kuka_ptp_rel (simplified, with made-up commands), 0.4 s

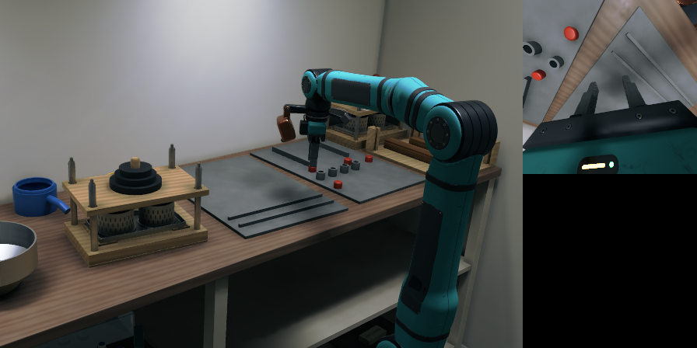R joints -3 -7 105 0 82 -64, 580 31 118, -1 1 -100, -92 39 1, 44. Base. Camera -971 903 749, 85 -39 -36, -40 -92 6

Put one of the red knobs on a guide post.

PTP_REL {A1 7.65, A2 2.23, A3 1.41, A4 -0.01, A5 -3.67, A6 -7.64}
